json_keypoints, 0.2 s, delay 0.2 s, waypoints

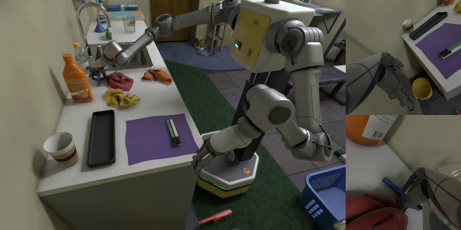R 881 -318 920, 8 -21 -97, 100 -2 9, 5, tips 17 34 122, 19 65 124, 7 47 80, -11 44 71. L 499 480 1032, 0 0 -100, -100 2 0, 104, tips 9 10 133, 25 -112 135, 6 -113 135, -11 -113 131. Base. Camera 727 755 1505, -23 -72 -66, -96 28 3
{"right": {"points": [871.0, -292.9, 1036.7, 868.4, -317.5, 918.6, 893.7, -318.0, 920.8], "thumb": [17.1, 34.5, 121.8], "index": [18.8, 65.5, 123.9], "middle": [7.1, 46.7, 80.2], "ring": [-10.5, 43.6, 70.8]}, "left": {"points": [498.8, 480.3, 1152.1, 437.1, 481.2, 1032.1, 560.8, 478.8, 1032.2], "thumb": [8.8, 10.0, 133.1], "index": [24.9, -112.4, 134.9], "middle": [6.5, -112.6, 135.3], "ring": [-11.4, -113.3, 131.3]}, "base": [0.0, 0.0, 0.000]}

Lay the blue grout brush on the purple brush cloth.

{"right": {"points": [871.5, -292.3, 1036.7, 871.0, -316.9, 918.8, 891.0, -317.4, 920.6], "thumb": [17.2, 38.8, 121.6], "index": [19.5, 59.7, 122.5], "middle": [7.2, 46.6, 78.2], "ring": [-10.5, 43.6, 69.8]}, "left": {"points": [498.8, 480.2, 1152.0, 437.1, 481.2, 1031.9, 560.8, 478.7, 1032.0]}, "base": [0.3, 0.7, -0.001]}
